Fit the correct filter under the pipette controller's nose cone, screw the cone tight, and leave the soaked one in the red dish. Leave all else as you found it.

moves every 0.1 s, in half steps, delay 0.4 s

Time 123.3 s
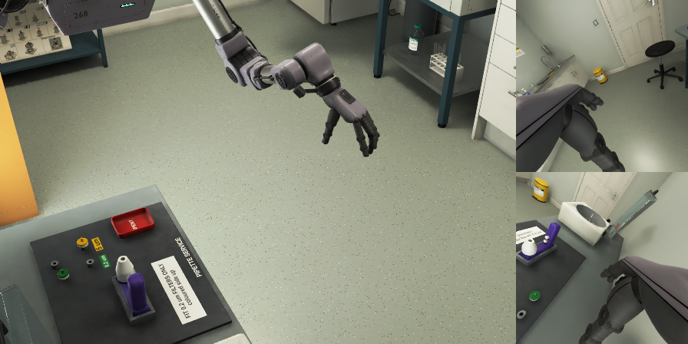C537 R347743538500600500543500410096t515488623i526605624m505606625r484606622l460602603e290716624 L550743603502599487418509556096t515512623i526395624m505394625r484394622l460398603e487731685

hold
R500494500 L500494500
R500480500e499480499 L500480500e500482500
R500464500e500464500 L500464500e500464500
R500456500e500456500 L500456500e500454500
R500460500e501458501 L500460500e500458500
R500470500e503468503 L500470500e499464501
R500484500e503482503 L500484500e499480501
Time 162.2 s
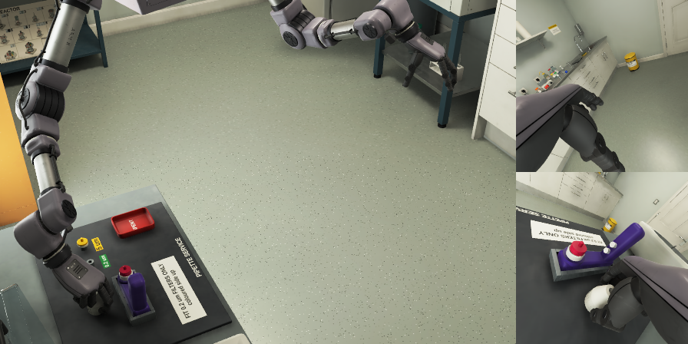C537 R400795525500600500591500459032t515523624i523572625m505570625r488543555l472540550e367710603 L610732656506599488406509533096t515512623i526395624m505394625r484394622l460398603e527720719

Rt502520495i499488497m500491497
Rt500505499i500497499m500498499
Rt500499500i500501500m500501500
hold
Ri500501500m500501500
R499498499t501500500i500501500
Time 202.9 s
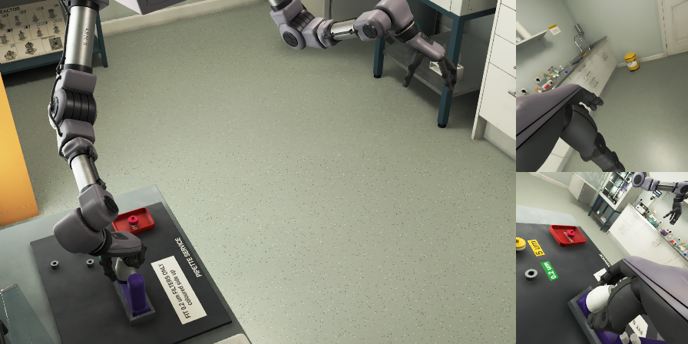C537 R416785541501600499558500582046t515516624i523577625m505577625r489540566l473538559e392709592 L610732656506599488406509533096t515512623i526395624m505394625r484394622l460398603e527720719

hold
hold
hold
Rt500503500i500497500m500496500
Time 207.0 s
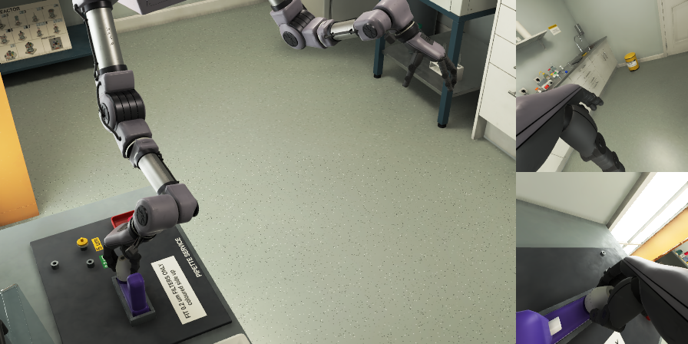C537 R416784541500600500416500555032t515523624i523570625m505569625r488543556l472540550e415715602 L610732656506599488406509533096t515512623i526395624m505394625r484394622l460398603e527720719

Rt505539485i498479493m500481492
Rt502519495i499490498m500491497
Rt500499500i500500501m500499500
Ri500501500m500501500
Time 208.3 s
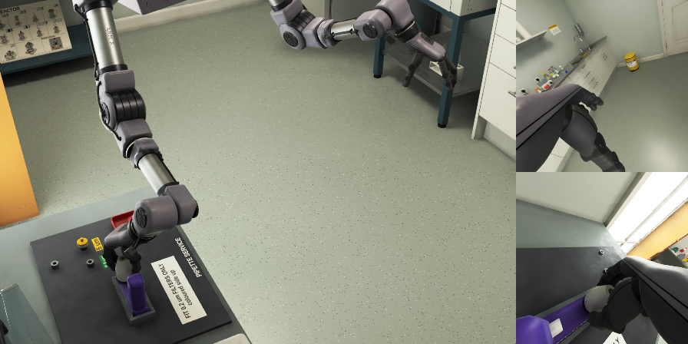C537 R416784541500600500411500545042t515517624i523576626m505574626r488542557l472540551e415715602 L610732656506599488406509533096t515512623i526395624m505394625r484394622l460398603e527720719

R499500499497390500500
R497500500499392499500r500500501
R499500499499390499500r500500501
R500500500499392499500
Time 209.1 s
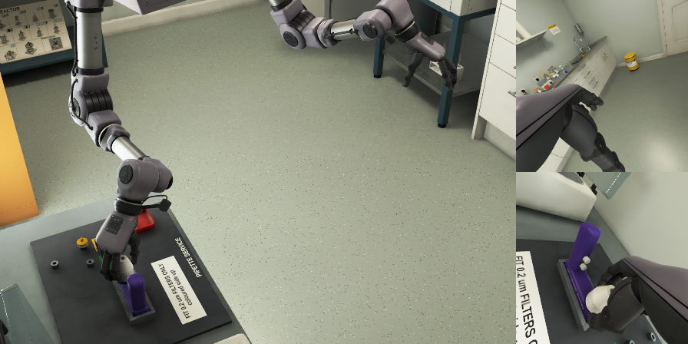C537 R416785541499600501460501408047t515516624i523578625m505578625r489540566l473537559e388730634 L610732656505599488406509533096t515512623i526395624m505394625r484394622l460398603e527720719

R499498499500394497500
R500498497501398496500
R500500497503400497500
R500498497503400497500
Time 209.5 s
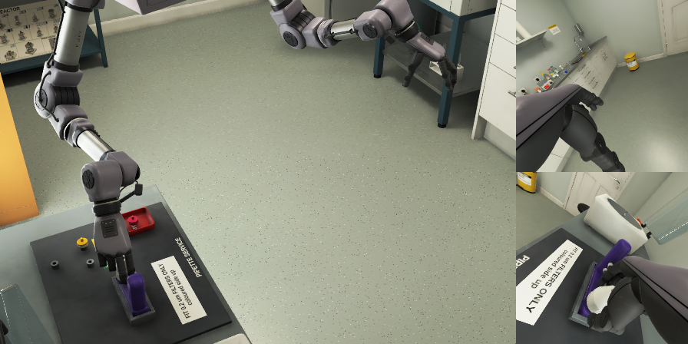C537 R416785542498600501539501408047t515516624i523578625m505578625r489540566l473537559e367724633 L610732656505599488406509533096t515512623i526395624m505394625r484394622l460398603e527720719

R500496497503398497500
R501496499503396497500
R503496497503394497500
R503496497501392499500
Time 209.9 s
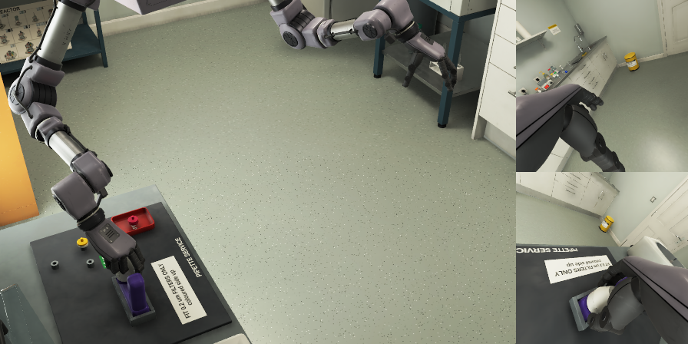C537 R416785541498600500592502461047t515516624i523578625m505578625r489540566l473537559e357715620 L610732656506599488406509533096t515512623i526395624m505394625r484394622l460398603e527720719

R501496499501390499500
R501498501503388500500
R504496501504398501500
R504496501503418503500
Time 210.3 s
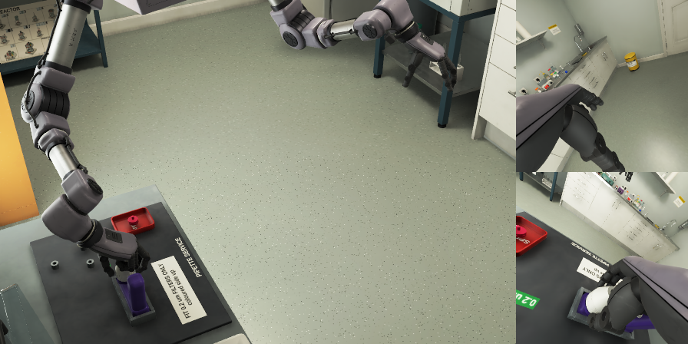C537 R416785541500600499593501536047t515516624i523578625m505578625r489540566l473537559e370712604 L610732656506599488406509533096t515512623i526395624m505394625r484394622l460398603e527720719

R503496503503444503500
R500496503503472503500
hold
hold
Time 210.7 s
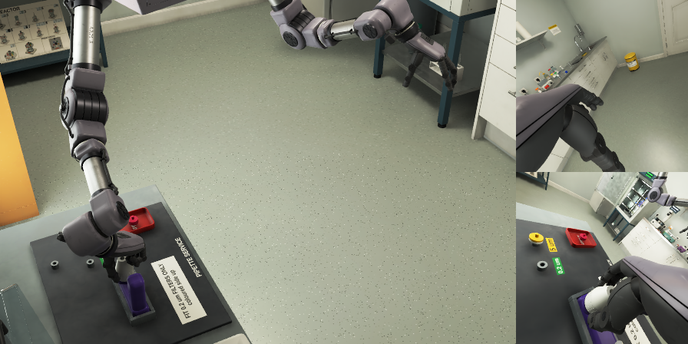C537 R416785541501600499542500591047t515516624i523578625m505578625r489540566l473537559e396708591 L610732656506599488406509533096t515512623i526395624m505394625r484394622l460398603e527720719

hold
Rt500502500i500498500m500498500
R500500500t500504500i500496500m500496500
Ri500496500m500496500
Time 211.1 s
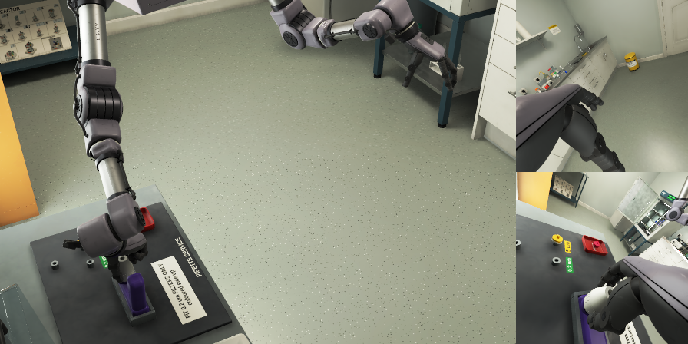C537 R416784541500600500524499597047t515516624i523578625m505578625r489540566l473537559e406704588 L610732656506599488406509533096t515512623i526395624m505394625r484394622l460398603e527720719

Rt500504500i500495500m500496500
Rt500499500i500496500m500496500
R500502500500504500500i500496500m500496500
R500502500500524500500i500496500m500496500
R500500500500546500500i500501500m500496500
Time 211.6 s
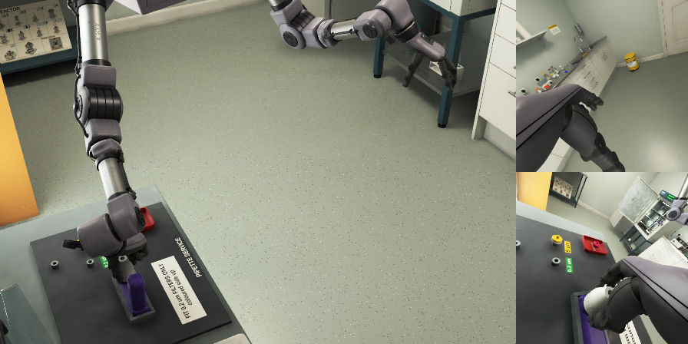C537 R416784541500600501524499597041t515518624i523574625m505574625r489540566l473537559e406704588 L610732656506599488406509533096t515512623i526395624m505394625r484394622l460398603e527720719

R497500500499574499500i500501500m500496500
R499500499497596500500t500501500i500499500m500501500
R497500500500606500500t501518497i499490498m500493497r500500499l500500499
R499500501500610497500t503534491i499482496m500485494r500500497l500500497
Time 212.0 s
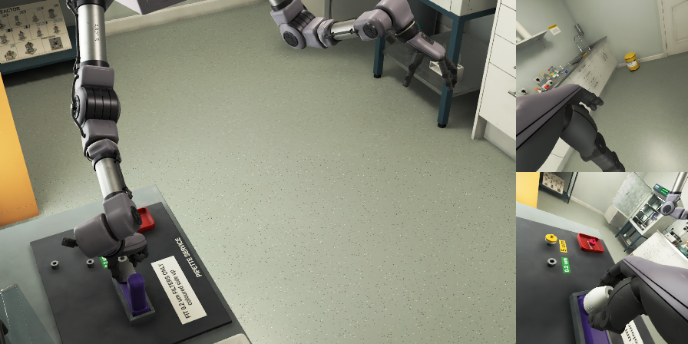C537 R417784541500600501536500593038t515517624i523570625m505569625r489540566l473537559e404704588 L610732656506599488406509533096t515512623i526395624m505394625r484394622l460398603e527720719

R500498500500610497500t504543483i498477493m500479491
R500498500500610497500r500500497
R500500500499608499500t506543482i498476491m500477490r500500497l500500498
R499500501499604499500l500500498
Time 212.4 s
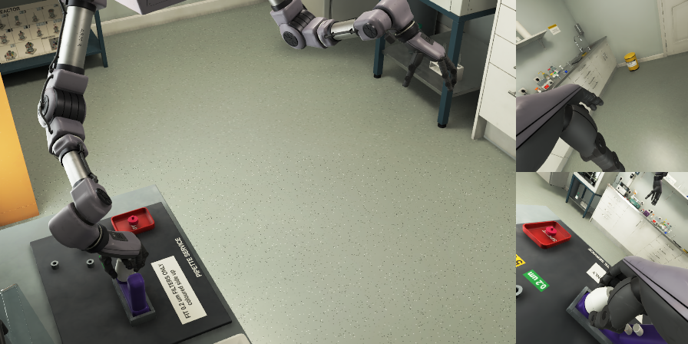C537 R416785541498600500588501548034t515520624i523570625m505569625r489540566l473537559e381711598 L610732656505599488406509533096t515512623i526395624m505394625r484394622l460398603e527720719

R501500501497600497500r500500497l500500498
R500500500496598499500i498476492r500501497l500501498
R501500501497602500500
R501500501499608501500r500501497l500501498
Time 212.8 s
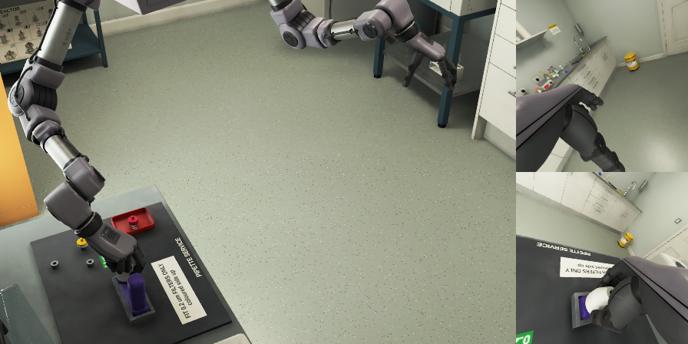C537 R416785541499600501595502470032t514522624i522569625m505569625r489540561l473537556e360713613 L610732656506599488406509533096t515512623i526395624m505394625r484394622l460398603e527720719

R501500501499608501500
R500500500499608501500
R500500500499608501500t507542482r500501499l500501499
R501500501499610501500
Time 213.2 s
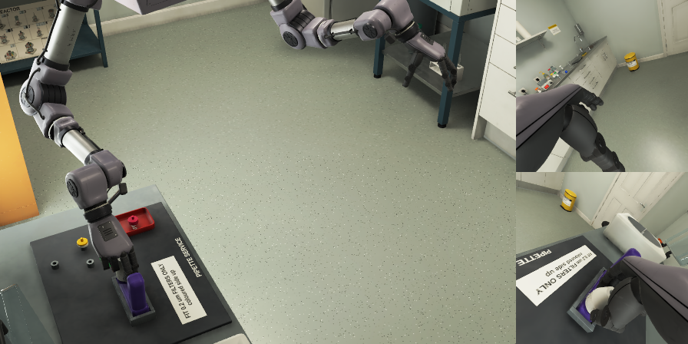C537 R416785541500600501549501413032t514522624i522569625m505569625r488541558l473538553e361720628 L610732656506599488406509533096t515512623i526395624m505394625r484394622l460398603e527720719

R501500501500610503500
R501500501500608503500
R501500501500610503500
R501500501501610501500
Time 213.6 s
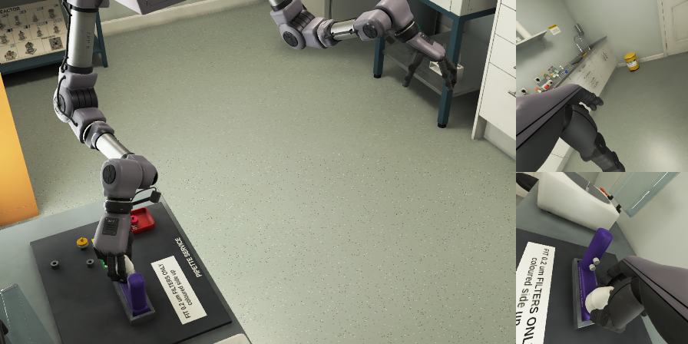C537 R416785541501600501472501404032t514522624i522569625m505569625r488542556l473539552e378728635 L610732656506599488406509533096t515512623i526395624m505394625r484394622l460398603e527720719

R501500501503608503500
R503500500503608503500
R503500500501608501500
R503498500500608500500
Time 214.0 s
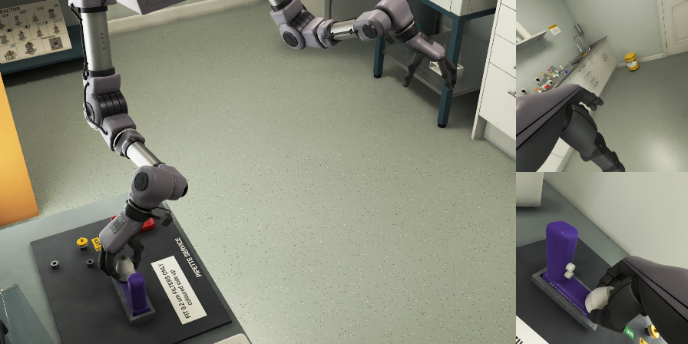C537 R416785541501600499411501454032t515522624i522569626m505569625r488542556l472539552e399729627 L610732656506599488406509533096t515512623i526395624m505394625r484394622l460398603e527720719

R503498500503592500500
R503498500503574500500
R501498501503544500500
R501498501500518500500
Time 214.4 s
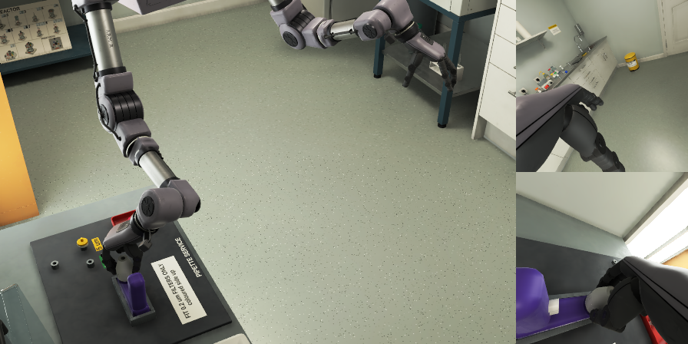C537 R416785541500600499405500531032t515522624i522569626m505569625r488542556l472539552e412720610 L610732656506599488406509533096t515512623i526395624m505394625r484394622l460398603e527720719

hold
hold
hold
Rt506538486i498477493m500479492l500501499
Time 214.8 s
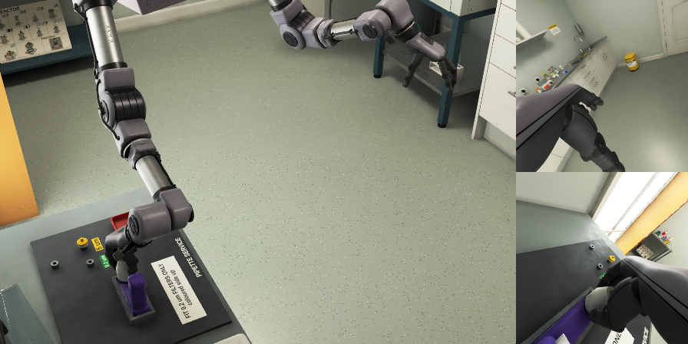C537 R416785541500600500428500570032t515522624i522569626m505569625r488542556l472539552e417711598 L610732656506599488406509533096t515512623i526395624m505394625r484394622l460398603e527720719

Rt502519496i499490498m500490497
Rt499500500i500501500m500499500l500499500
R501500499500498500500t499500500m500501500l500499501
R501500499500486500500t499500500
R501500499500466500500t500500499i500500499m500501499
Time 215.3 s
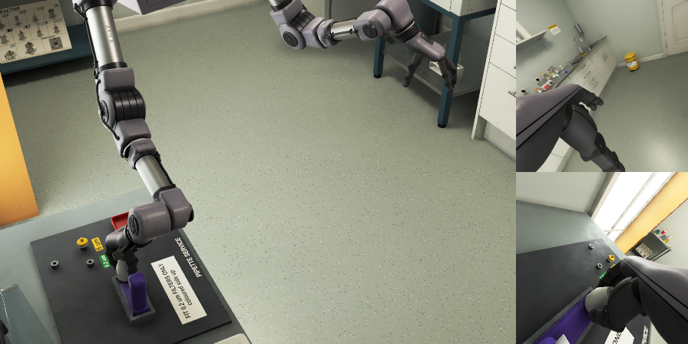C537 R416785541500600500428500570032t515522624i522569626m505569625r488542556l472540551e417711598 L610732656506599488406509533096t515512623i526395624m505394625r484394622l460398603e527720719

R500502500500434500500t500499499i500501499m500501499
R500502500500406500500t500495499i500504499m500505499r500499502l500500501
R500500500500392500500t500494500i501506500m500508500r500499505l500499504
R499500499500390500500t500497501i501506500m500508500r500498506l500499505
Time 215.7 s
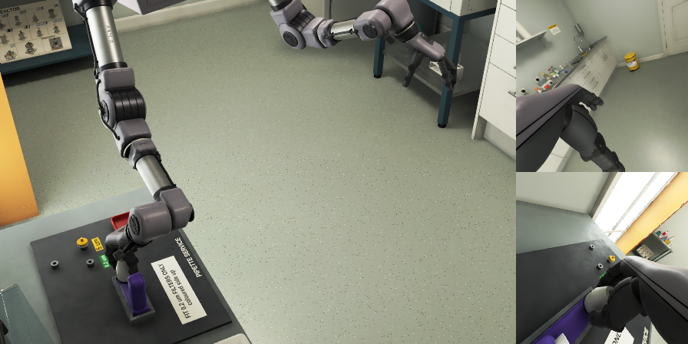C537 R416785541500600500426500567036t516520625i523572626m505571626r488542556l472539552e417712598 L610732656506599488406509533096t515512623i526395624m505394625r484394622l460398603e527720719

R499500501500390500500i500502500m500503500r500498506l500499505
R499500501497392500500i500499500m500499500r500499505l500499504
R499502501497390500500t500501500
R497502500499390499500r500500502
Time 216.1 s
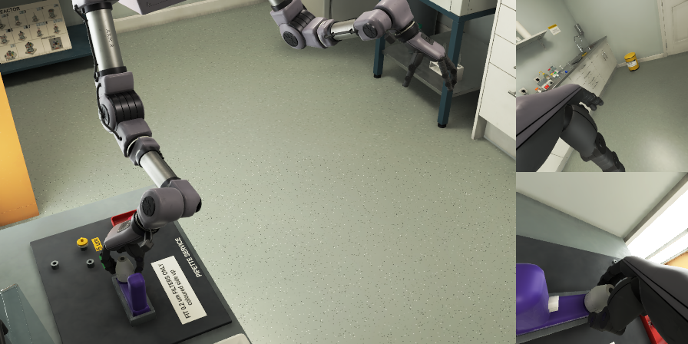C537 R417785541500600501401500511045t515516624i523576625m505575625r488542558l473539553e412722612 L610732656506599488406509533096t515512623i526395624m505394625r484394622l460398603e527720719

R497500500499390499500
R499500499499392499500r500500501
R499500499500392497500
R499500499500390497500
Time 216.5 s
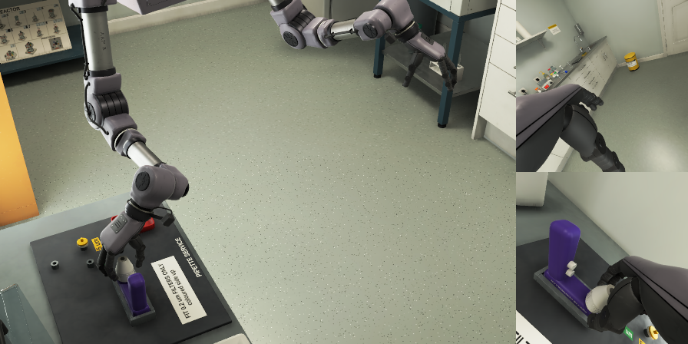C537 R417785541500600501424500436047t515515625i523578625m505578625r489540565l473537559e397729629 L610732656506599488406509533096t515512623i526395624m505394625r484394622l460398603e527720719

R499500499500390497500
R500500500500390497500
R499498499500396497500
R499498499503400497500
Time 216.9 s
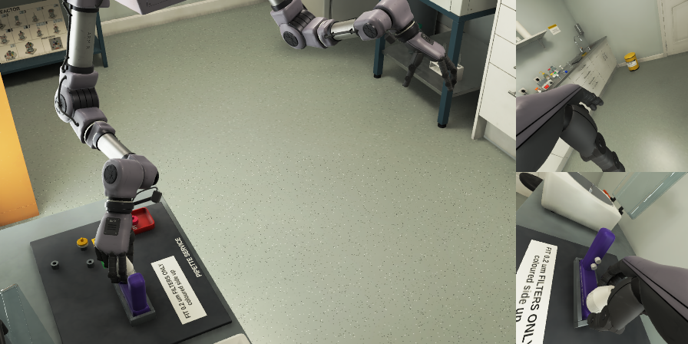C537 R416785541499600501495501400046t516516624i523578625m505577625r489540566l473537559e376728635 L610732656506599488406509533096t515512623i526395624m505394625r484394622l460398603e527720719

R500498497503400497500
R500498497503400497500
R500496497501398499500
R500496497501396499500
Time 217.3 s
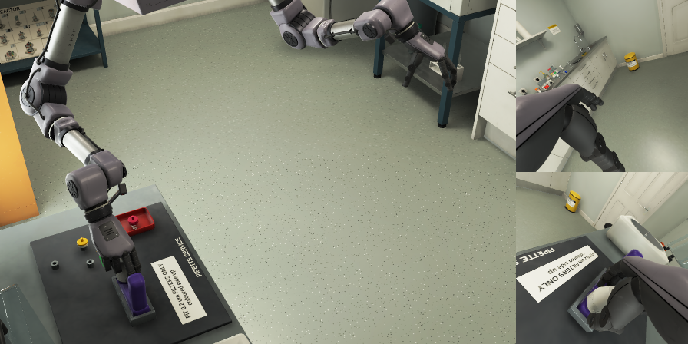C537 R416785542499600500568501427046t516516624i523578625m505577625r489540566l473537559e360719627 L610732656506599488406509533096t515512623i526395624m505394625r484394622l460398603e527720719

R501498499503390497500
R501498499504392499500
R503498500503390500500
R503498500503392503500
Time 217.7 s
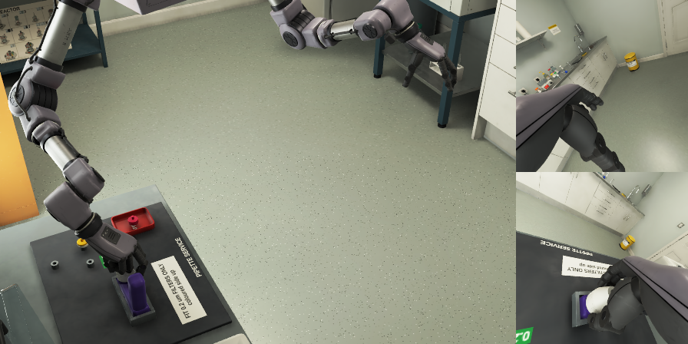C537 R416785541499600499600501493046t516516624i523578625m505577625r489540566l473537559e362713611 L610732656506599488406509533096t515512623i526395624m505394625r484394622l460398603e527720719

R503496503503406503500
R503494503504426501500
R500496503503454503500
hold
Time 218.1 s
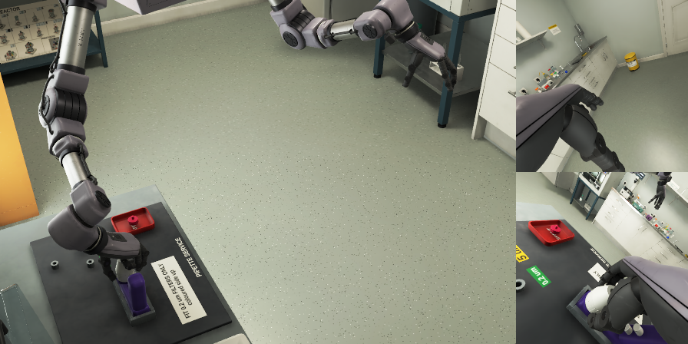C537 R416785541501600498573501568046t516516624i523578625m505577625r489540566l473537559e385710596 L610732656506599488406509533096t515512623i526395624m505394625r484394622l460398603e527720719

R500500503501496501500
R499500501
hold
hold
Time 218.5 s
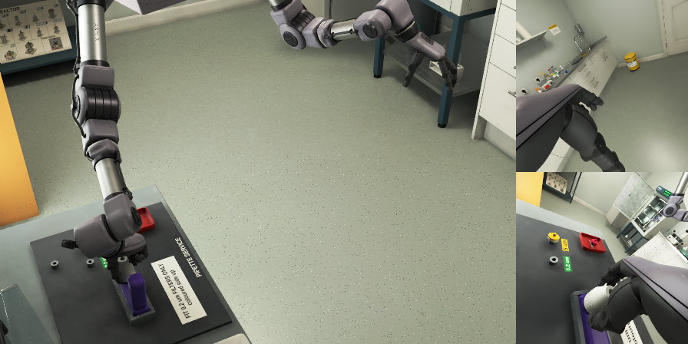C537 R417785541501600500527500596046t515516624i523578625m505577625r489540566l473537559e405704588 L610732656506599488406509533096t515512623i526395624m505394625r484394622l460398603e527720719

Rt500504500i500497500m500497500
Rt500505500i500495500m500495500
hold
Rt499504500i500496500m500496500
Rt499499500i500496500m500496500
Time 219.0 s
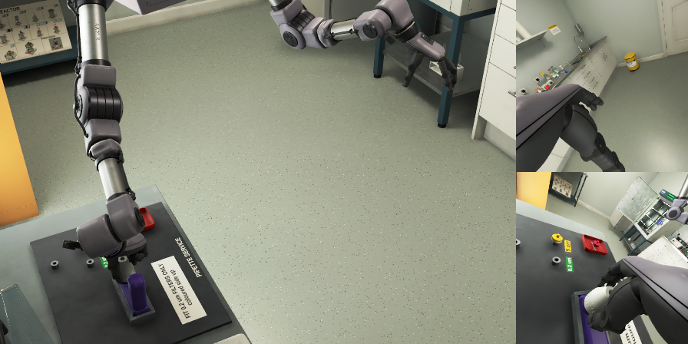C537 R416785541500600500525500597046t515516624i523578625m505577625r489540566l473537559e406703587 L610732656506599488406509533096t515512623i526395624m505394625r484394622l460398603e527720719

Ri500496500m500496500
R501500501500514500500i500501500m500496500
R500500500500534500500t501510498i500497499m500497499
R499502499500560500500t502528493i499488497m500489496r500500497l500501498
R497500497500582500500t505542485i498480494m500482492l500500497
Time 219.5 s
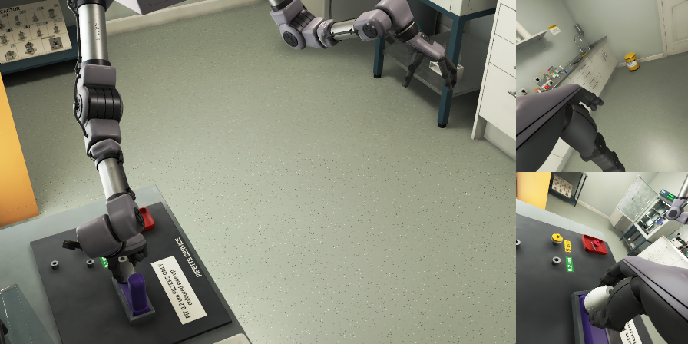C537 R416785541500600500525500597037t515520625i523572625m505571625r489540566l473537559e406703587 L610732656506599488406509533096t515512623i526395624m505394625r484394622l460398603e527720719

R497500500500596500500t505543483i498478493m500479491r500500497
R499500501500600500500t506542482i498476492m500478490r500500497l500500498
R499500501499604499500t506542482r500500497l500500498
R499500501499602499500r500500497l500500498
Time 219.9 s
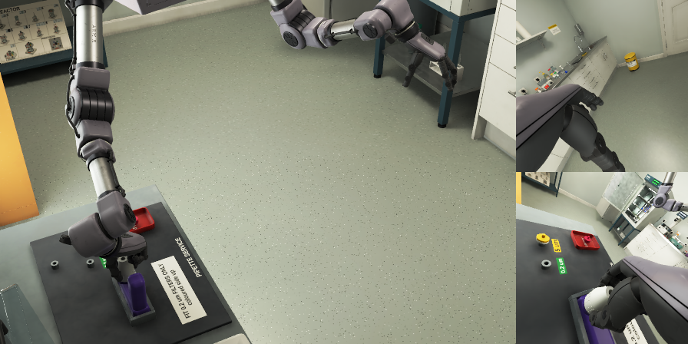C537 R417785541500600500548500588034t514521624i523571625m505569625r489540566l473538559e398707590 L610732656506599488406509533096t515512623i526395624m505394625r484394622l460398603e527720719

R499500501499602499500r500500497l500500498
R500500500499604499500
R500500500499600499500t507542482r500501497l500501498
R501500501497598497500
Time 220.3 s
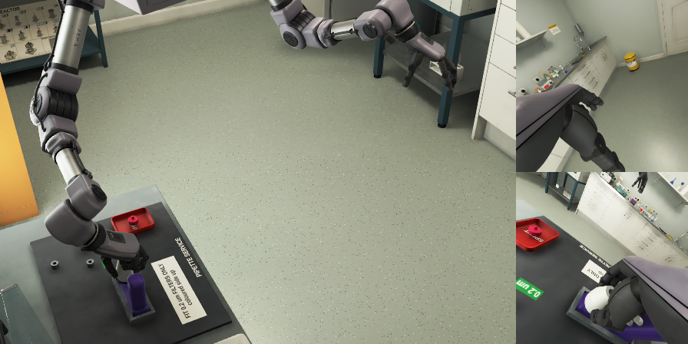C537 R416785541499600500594501533032t513523624i523571625m505569625r489540561l473538555e372712603 L610732656505599488406509533096t515512623i526395624m505394625r484394622l460398603e527720719

R501500501496600499500
R501500501497600500500r500501499l500501499
R503500500499602501500
R501500499499604501500
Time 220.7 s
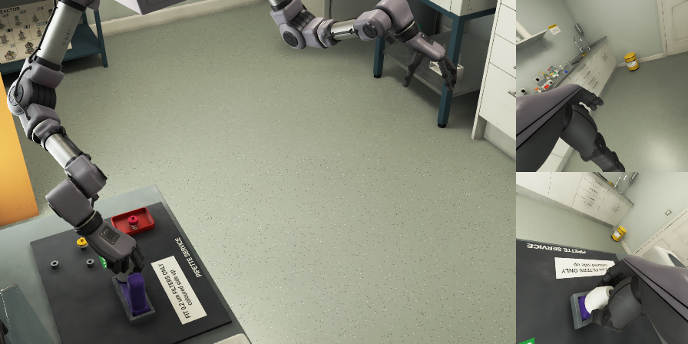C537 R416785541499600501592502460032t513523624i523570625m505569625r489540558l473538553e358714617 L610732656506599488406509533096t515512623i526395624m505394625r484394622l460398603e527720719

R501500499499604501500r500501499l500501499
R500502500499602501500
R503500500497592503500
R503500500499578504500
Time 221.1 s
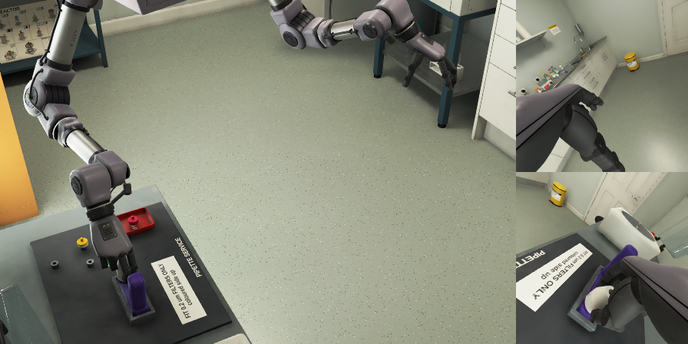C537 R416785541500600501541501409032t513523624i523570625m505569625r488542556l472539552e364722631 L610732656506599488406509533096t515512623i526395624m505394625r484394622l460398603e527720719

R501500499500560503500
R501500499500550500500
R501500499500542500500
R501500499500540503500
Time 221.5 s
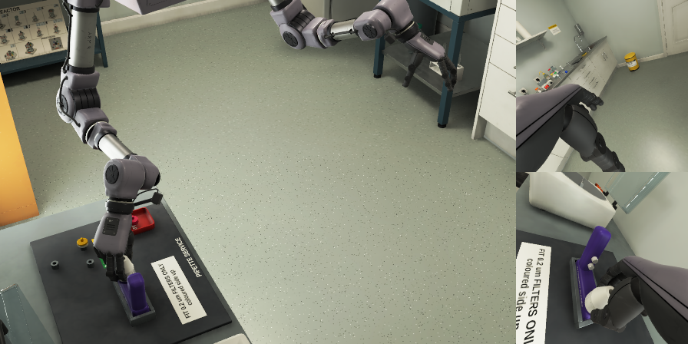C537 R416785541501600500469501405032t513523624i523570625m505569625r488543555l472540551e382729635 L610732656506599488406509533096t515512623i526395624m505394625r484394622l460398603e527720719

R501500499500538503500t508542482m500478491
R501500499500538500500
R500500500500540500500
R501500499501540501500
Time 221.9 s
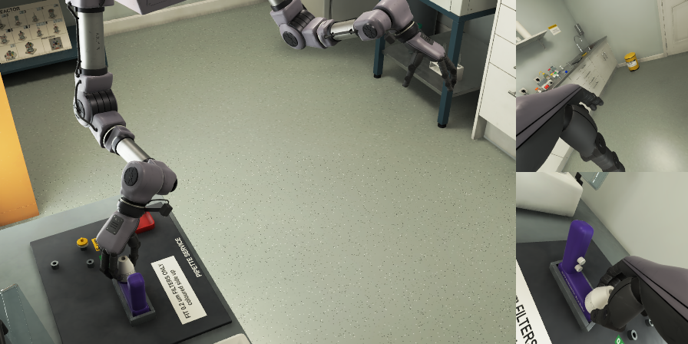C537 R416785541501600500435500424032t513523624i523570625m505569625r488543555l472540551e392730632 L610732656506599488406509533096t515512623i526395624m505394625r484394622l460398603e527720719

R501500499501540501500
R501500499500540500500
R501500499500540500500
R501500499501538501500
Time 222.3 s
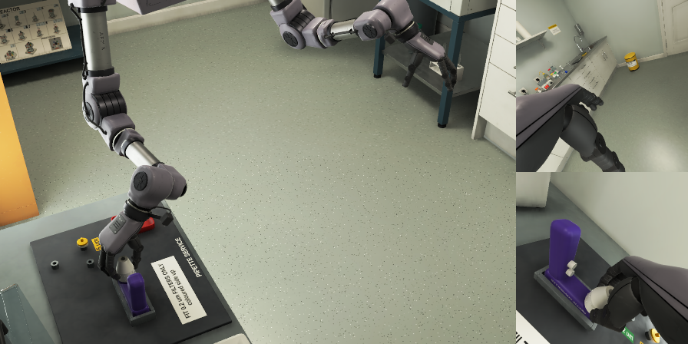C537 R416785541500600500416500445032t515522624i523570625m505569625r488543555l472540551e399729627 L610732656506599488406509533096t515512623i526395624m505394625r484394622l460398603e527720719

R501500499501540501500
R500500500500540500500
R500500500500540500500
R500500500501538501500
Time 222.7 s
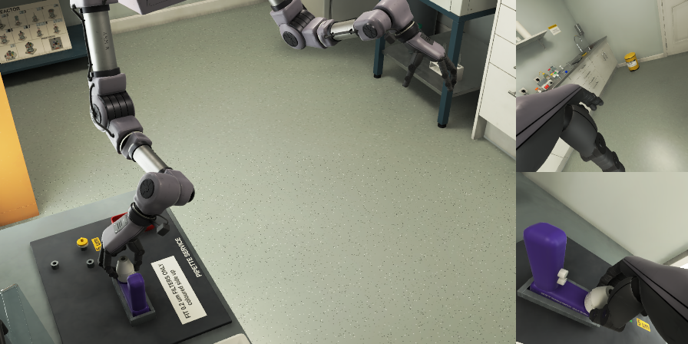C537 R416785541500600500404500472032t515523624i523570625m505569625r488543555l472540551e405726621 L610732656506599488406509533096t515512623i526395624m505394625r484394622l460398603e527720719

R500500500501540501500
R501500501500540500500
R501500501500534500500t511542481m500478490
R501498501500524500500
